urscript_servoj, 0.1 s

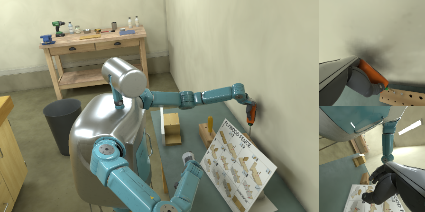R joints 78 42 -96 121 101 -18 -60, 356 32 183, 25 52 -82, -36 83 43, 40, tips 15 20 125, 21 74 125, 4 75 125. L joints 71 33 -38 56 18 -84 61, 664 450 206, 6 -1 -100, -56 -83 -3, 35, tips 26 -22 124, 22 -73 126, 2 -69 124. Torso joints 332. Base. Camera 408 -983 1055, -16 87 -47, 99 14 -8
servoj([1.3635, 0.7331, -1.6733, 2.1072, 1.7622, -0.3115, -1.0437]) # right
rq_move(149) # right
set_thumb([0.015, 0.020, 0.125]) # right
set_index([0.021, 0.074, 0.125]) # right
set_middle([0.004, 0.075, 0.125]) # right
servoj([1.2375, 0.5702, -0.6654, 0.9763, 0.3069, -1.4716, 1.0731]) # left
rq_move(162) # left
set_thumb([0.026, -0.022, 0.124]) # left
set_index([0.022, -0.073, 0.126]) # left
set_middle([0.002, -0.069, 0.124]) # left
set_torso([0.332])
set_base([0.000, 0.000, 0.0000])

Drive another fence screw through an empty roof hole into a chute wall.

servoj([1.3637, 0.7338, -1.6739, 2.1083, 1.7612, -0.3108, -1.0430]) # right
set_thumb([0.015, 0.020, 0.124]) # right
set_index([0.021, 0.075, 0.125]) # right
set_middle([0.004, 0.074, 0.125]) # right
servoj([1.2380, 0.5738, -0.6636, 0.9818, 0.3085, -1.4756, 1.0712]) # left
rq_move(203) # left
set_thumb([0.027, -0.043, 0.118]) # left
set_index([0.021, -0.058, 0.123]) # left
set_middle([0.003, -0.065, 0.123]) # left
